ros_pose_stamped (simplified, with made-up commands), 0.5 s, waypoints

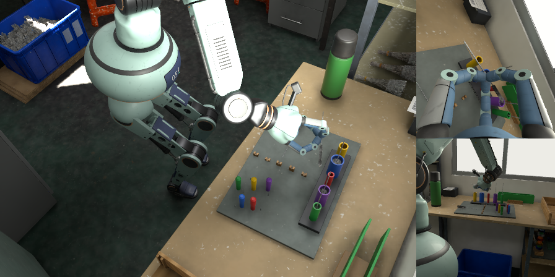R 559 -296 143, 85 21 -49, 36 -90 23, 0, tips 0 -7 132, 8 4 132, -7 4 132. Base. Camera 498 -890 905, -23 55 -80, 96 28 -8
pose: {position: {x: 0.5588, y: -0.2964, z: 0.1428}, orientation: {x: 0.835, y: 0.219, z: 0.504, w: 0.007}}
gripper: {position: 0.0002}
thumb: {thumb_x: 0.0000, thumb_y: -0.0073, thumb_z: 0.1322}
index: {index_x: 0.0076, index_y: 0.0043, index_z: 0.1316}
middle: {middle_x: -0.0072, middle_y: 0.0041, middle_z: 0.1322}
base: {forward: 0.0000, left: 0.0000, turn_left: 0.000}

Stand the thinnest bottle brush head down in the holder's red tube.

pose: {position: {x: 0.5855, y: -0.3268, z: 0.1746}, orientation: {x: 0.768, y: -0.128, z: 0.613, w: -0.134}}
gripper: {position: 0.0000}
thumb: {thumb_x: 0.0000, thumb_y: -0.0052, thumb_z: 0.1308}
index: {index_x: 0.0038, index_y: 0.0027, index_z: 0.1294}
middle: {middle_x: -0.0032, middle_y: 0.0014, middle_z: 0.1293}
base: {forward: 0.0001, left: 0.0001, turn_left: 0.000}
